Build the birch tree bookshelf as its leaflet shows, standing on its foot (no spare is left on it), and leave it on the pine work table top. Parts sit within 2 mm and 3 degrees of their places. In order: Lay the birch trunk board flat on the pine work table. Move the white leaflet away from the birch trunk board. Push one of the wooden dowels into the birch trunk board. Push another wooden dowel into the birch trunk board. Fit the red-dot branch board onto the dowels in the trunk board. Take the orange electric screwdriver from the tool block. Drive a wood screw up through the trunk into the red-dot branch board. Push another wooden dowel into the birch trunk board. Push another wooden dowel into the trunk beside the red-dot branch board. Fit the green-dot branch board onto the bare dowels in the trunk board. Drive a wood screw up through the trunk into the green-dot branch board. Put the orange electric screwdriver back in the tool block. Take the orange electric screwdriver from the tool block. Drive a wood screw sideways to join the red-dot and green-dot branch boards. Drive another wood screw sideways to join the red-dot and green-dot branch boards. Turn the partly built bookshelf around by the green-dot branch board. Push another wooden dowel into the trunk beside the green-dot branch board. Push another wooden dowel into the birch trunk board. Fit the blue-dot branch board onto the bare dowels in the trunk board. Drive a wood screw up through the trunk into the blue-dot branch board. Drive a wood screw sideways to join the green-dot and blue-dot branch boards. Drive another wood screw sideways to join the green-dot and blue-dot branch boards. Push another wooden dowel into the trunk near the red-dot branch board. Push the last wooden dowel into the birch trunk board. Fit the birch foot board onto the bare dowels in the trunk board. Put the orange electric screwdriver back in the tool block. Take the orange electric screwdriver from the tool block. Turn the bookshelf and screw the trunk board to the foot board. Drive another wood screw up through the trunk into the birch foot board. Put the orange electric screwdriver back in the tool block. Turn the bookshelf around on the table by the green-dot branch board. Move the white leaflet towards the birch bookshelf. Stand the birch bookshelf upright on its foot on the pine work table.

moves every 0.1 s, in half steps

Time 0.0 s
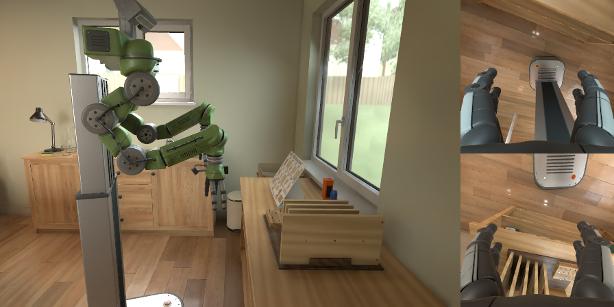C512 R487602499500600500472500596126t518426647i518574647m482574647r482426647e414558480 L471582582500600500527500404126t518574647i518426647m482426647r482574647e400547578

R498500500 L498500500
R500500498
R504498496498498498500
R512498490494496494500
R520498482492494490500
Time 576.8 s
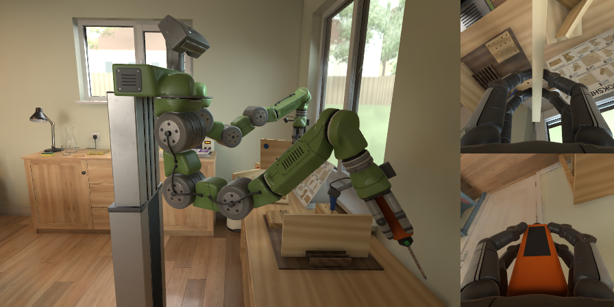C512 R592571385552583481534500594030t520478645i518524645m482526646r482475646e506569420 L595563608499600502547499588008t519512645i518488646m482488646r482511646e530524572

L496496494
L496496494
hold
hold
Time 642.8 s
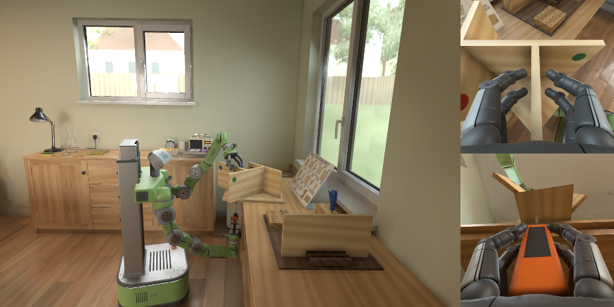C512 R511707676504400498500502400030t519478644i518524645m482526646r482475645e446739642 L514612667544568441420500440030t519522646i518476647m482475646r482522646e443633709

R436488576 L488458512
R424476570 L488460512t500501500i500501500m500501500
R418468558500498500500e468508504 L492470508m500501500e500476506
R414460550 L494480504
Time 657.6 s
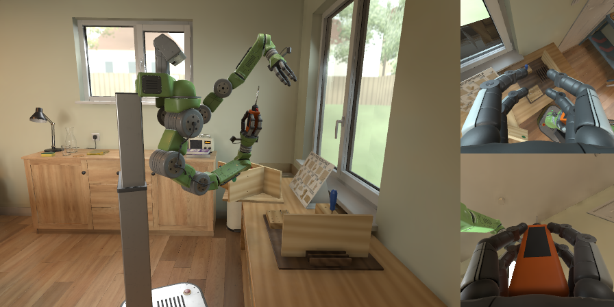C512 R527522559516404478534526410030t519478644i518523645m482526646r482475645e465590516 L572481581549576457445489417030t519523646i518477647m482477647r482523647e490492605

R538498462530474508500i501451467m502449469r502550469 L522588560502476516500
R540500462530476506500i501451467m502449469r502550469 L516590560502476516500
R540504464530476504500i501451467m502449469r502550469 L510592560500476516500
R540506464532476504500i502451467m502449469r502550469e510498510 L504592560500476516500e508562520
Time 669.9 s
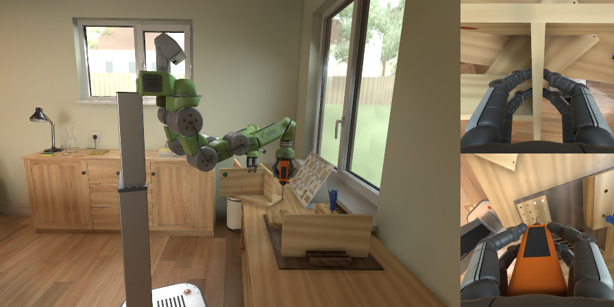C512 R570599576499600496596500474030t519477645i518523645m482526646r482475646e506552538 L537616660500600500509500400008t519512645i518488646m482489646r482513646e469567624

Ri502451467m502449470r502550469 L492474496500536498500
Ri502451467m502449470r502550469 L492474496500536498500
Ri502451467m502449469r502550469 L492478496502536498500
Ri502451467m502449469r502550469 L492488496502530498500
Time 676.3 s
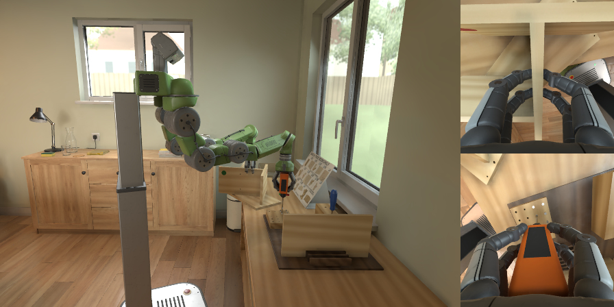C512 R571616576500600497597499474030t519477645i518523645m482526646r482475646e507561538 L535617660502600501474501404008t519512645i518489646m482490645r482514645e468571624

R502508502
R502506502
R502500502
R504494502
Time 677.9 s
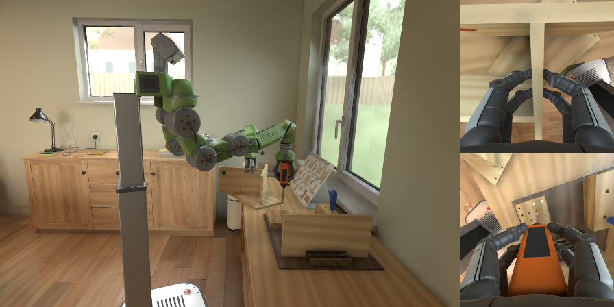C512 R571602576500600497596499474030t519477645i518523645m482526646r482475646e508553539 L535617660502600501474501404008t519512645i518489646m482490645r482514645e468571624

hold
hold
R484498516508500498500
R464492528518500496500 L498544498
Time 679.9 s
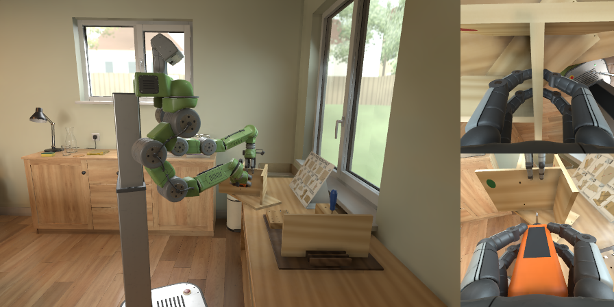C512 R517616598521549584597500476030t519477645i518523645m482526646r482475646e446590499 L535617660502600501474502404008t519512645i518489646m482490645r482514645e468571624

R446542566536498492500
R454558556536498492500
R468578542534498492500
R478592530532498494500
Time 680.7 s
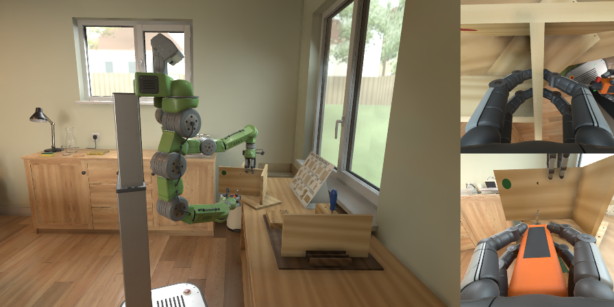C512 R506643609523508597597500477030t519477645i518523645m482526646r482475646e446608495 L535617660502600501474502404008t519512645i518489646m482490645r482514645e468571624

R508536518
R510518522502500500500
R508506522
R506504516
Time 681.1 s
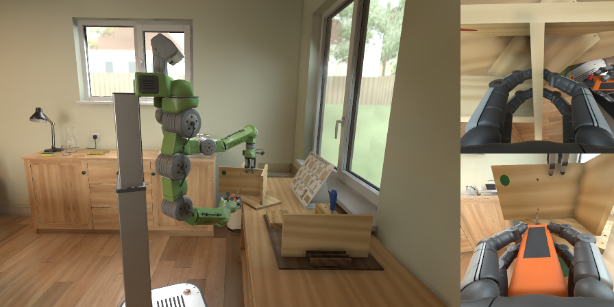C512 R506648613523504597597500477030t519477645i518523645m482526646r482475646e450610499 L535617660502600501474502404008t519512645i518489646m482490645r482514645e468571624

R506502510
hold
hold
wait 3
R504504504
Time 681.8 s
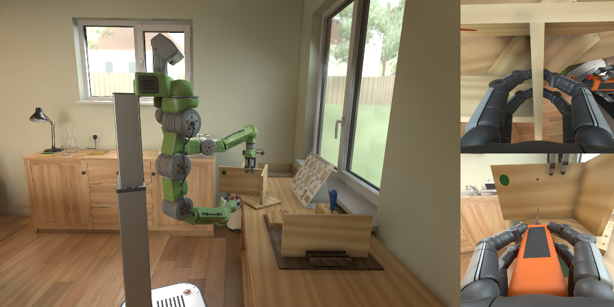C512 R507648613523504597597500477030t519477645i518523645m482526646r482475646e450610500 L535617660502600501474502404008t519512645i518489646m482490645r482514645e468571624

hold
hold
R508502508
R510502512
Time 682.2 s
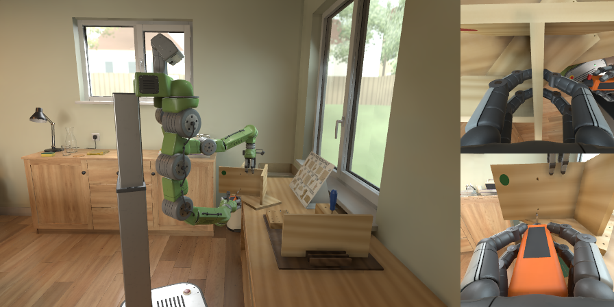C512 R507648613523504597597500477030t519477645i518523645m482526646r482475646e450610500 L535617660502600501474502404008t519512645i518489646m482490645r482514645e468571624

R514500518
R514500520
R514498520498500500500
R512502518
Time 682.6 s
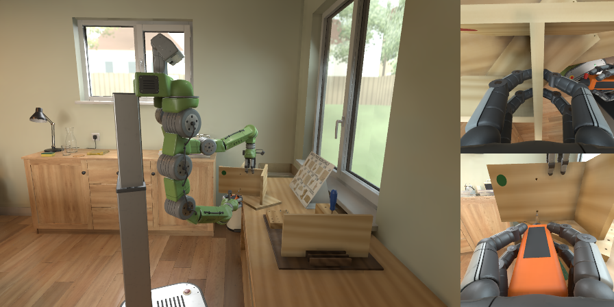C512 R509647616523504597597500477030t519477645i518523645m482526646r482475646e452610502 L535617660502600501474502404008t519512645i518489646m482490644r482514645e468571624

R510502516
R508502516
R508502514
R506502514
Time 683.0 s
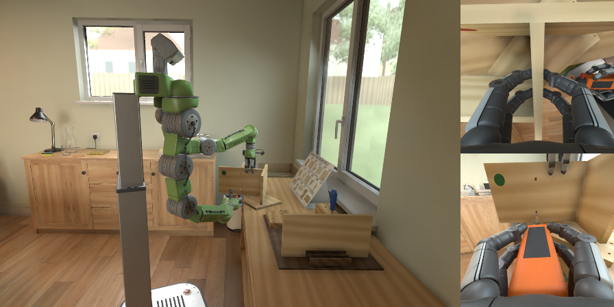C512 R510647619523505597597499477030t519477645i518523645m482526646r482475646e454610504 L535617660502600501474502404008t519512645i518489646m482490645r482514645e468571624

R506504512
R506502512
R506502512
R506502512
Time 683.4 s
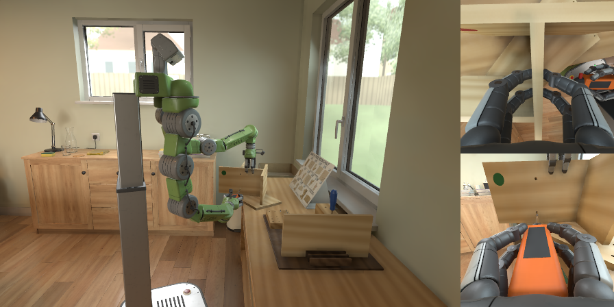C512 R510647621523505597597500477030t519477645i518523645m482526646r482475646e455610505 L535617660502600501474502404008t519512645i518489646m482490645r482514645e468571624

R508502516
R510500518
R510498518
R508500514
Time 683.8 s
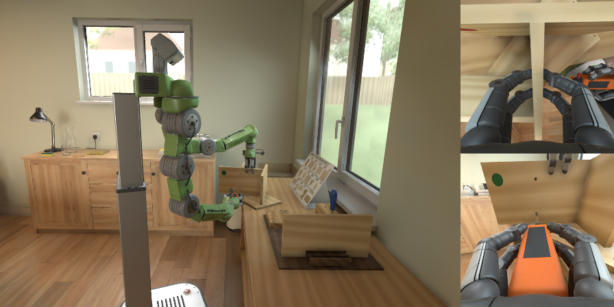C512 R511647622523505597597499477030t519477645i518523645m482526646r482475646e456610507 L535617660502600501474502404008t519512645i518489646m482490645r482514645e468571624

hold
hold
hold
hold
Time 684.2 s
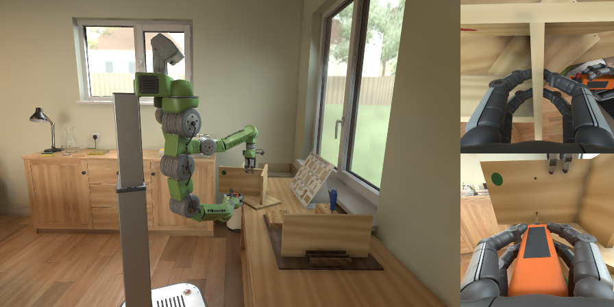C512 R511647623523505597597499477030t519477645i518523645m482526646r482475646e456610507 L535617660502600501474502404008t519512645i518489646m482490644r482514645e468571624

R504502508 L498546494
R506502510 L496548492
R506502512 L496550490
R506504512 L496552488
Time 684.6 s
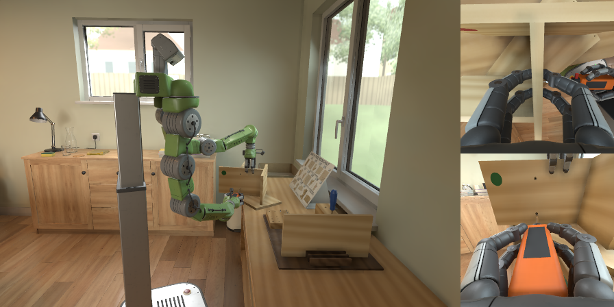C512 R511647624523505597597499477030t519477645i518523645m482526646r482475646e456610508 L535617659503600501474502404008t519512644i518489646m482490644r482513645e468571624

R506504510 L496552486
R506500512 L496552486
R508500514 L496552486
hold
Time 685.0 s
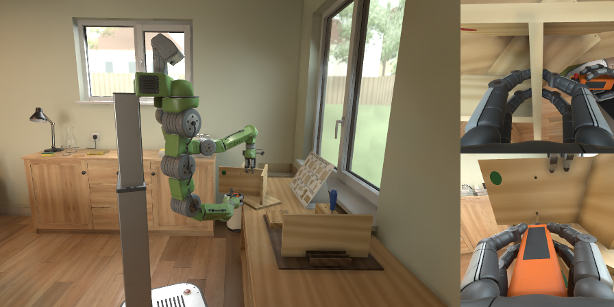C512 R511648625523505597597499477029t519477644i518523644m482526646r482475646e457610508 L535617659503600502474503403008t519511644i518488646m482489645r482512644e468572623

R508498514 Lt499468479r500453465
hold
hold
hold
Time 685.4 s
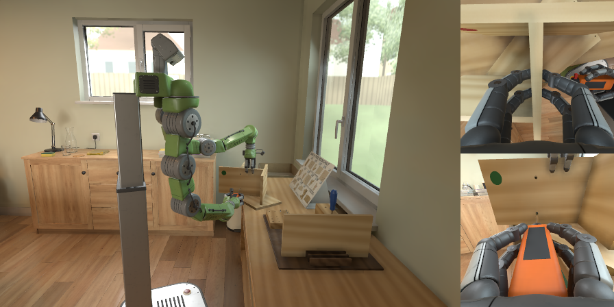C512 R511648625523505597597499477029t519477644i518523644m482526646r482475646e457610508 L535617659503600502474503403008t518511644i518488646m482489645r482512644e468572623

R508498514
R510498520
R510498524
R510498526t500535482i500452471m500449468r500550468
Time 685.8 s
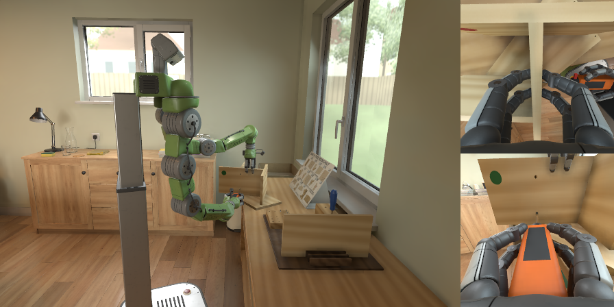C512 R511648625523505597597499477029t519477644i518523644m482526646r482475646e457610509 L535617659503600502474503403008t518511644i518487646m482489645r482512644e468572623

R512496528
R512496530
R512496530
hold
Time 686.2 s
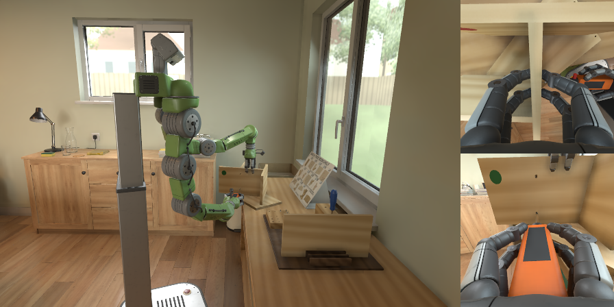C512 R511648626523505597597499477029t519478644i518523644m482526646r482475646e458610509 L535617659503600503474503403008t518511644i518487646m482488645r482512644e468572623

R512494530
R512494532
hold
R514494530
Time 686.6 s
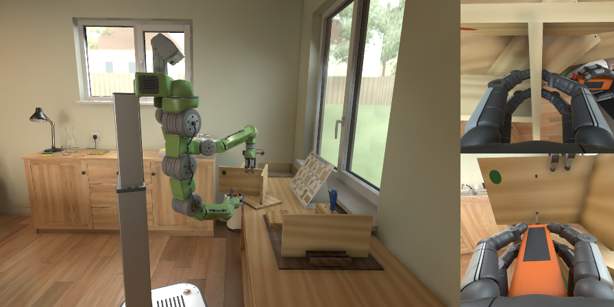C512 R511648626523505597597499477029t519478644i518523644m482526646r482475646e458610510 L535617659503600503474503403008t518510644i518487646m482488645r482511644e468572623

hold
R512494532
R512494532
hold
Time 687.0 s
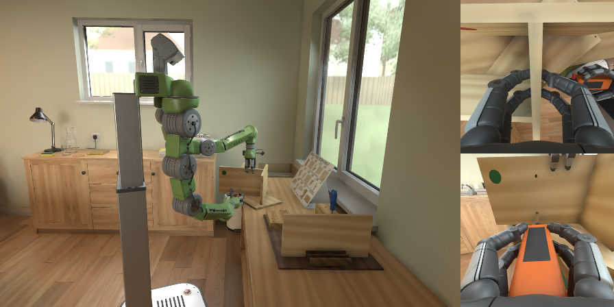C512 R511648627523505597597499477029t519478644i518523644m482526646r482475646e458610510 L535617659503600503474503403008t518510644i518487646m482488645r482511644e468572623

R512494532
hold
R512494532
hold
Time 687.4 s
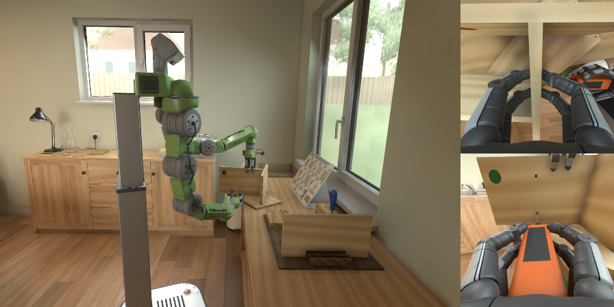C512 R511648627524505597597499477029t519478644i518523644m482526646r482475646e458610511 L535617659503600503474503403008t518510644i518487646m482488645r482511644e468572623

hold
R512494532
hold
hold
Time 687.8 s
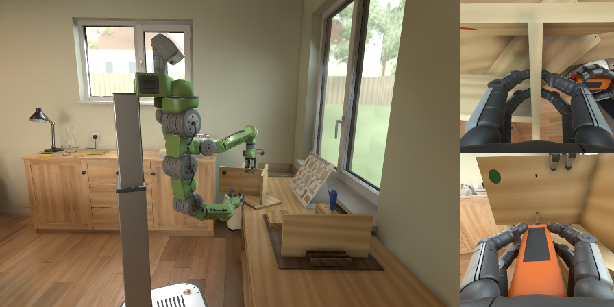C512 R512648627524505597597499477029t519478644i518523644m482526646r482475646e459610511 L535617659503600503474503403008t518510644i518487646m482487645r482511644e468572623

R512494530
R512494532
hold
hold
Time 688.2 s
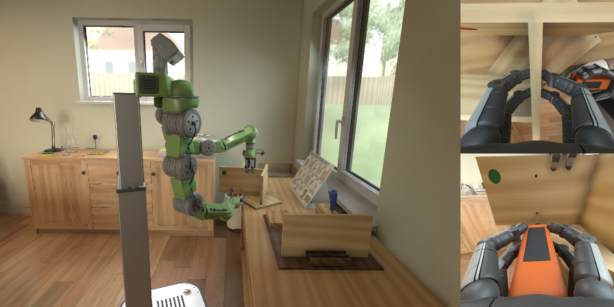C512 R512648628523505597597499477029t519478644i518523644m482526646r482475646e459610511 L535617659503600503474503403008t518510644i518487646m482487645r482511644e468572623

hold
R512494530
R512494532
hold
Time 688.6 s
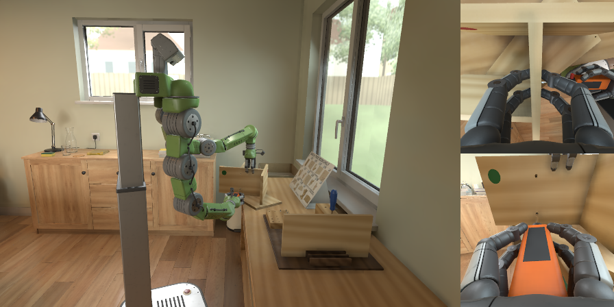C512 R512648628523505597597499477029t519478644i518523644m482526646r482475646e459610511 L535617659503600503474503403008t518510644i518487646m482487645r482511644e468572623

hold
hold
R512494532
hold
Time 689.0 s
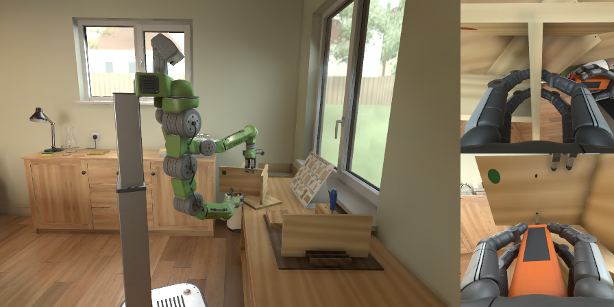C512 R512648629523505597597498477029t519478644i518523644m482526646r482475646e459610512 L535617659503600503474503403008t518510644i518487646m482487645r482511644e468572623

hold
R512494532
hold
R512494532
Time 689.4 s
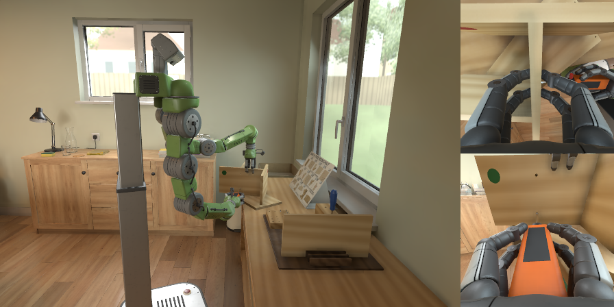C512 R512648629523505597597498477029t519478644i518523644m482526646r482475646e459610512 L535617659503600503474503403008t518510644i518487646m482487645r482511644e468572623

hold
R512494532
R512494532
hold
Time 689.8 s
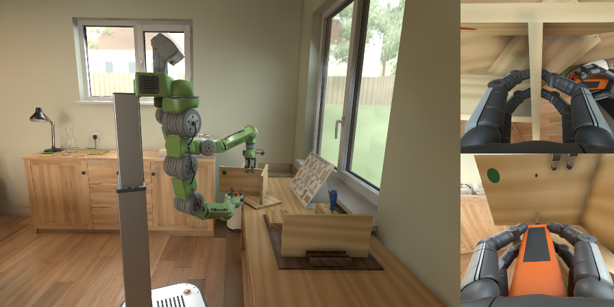C512 R512648629523505597597498477029t519478644i518523644m482526646r482475646e460610512 L535617659503600503474503403008t518510644i518487646m482487645r482511644e468572623

R512492532
hold
R512494532
R512494532
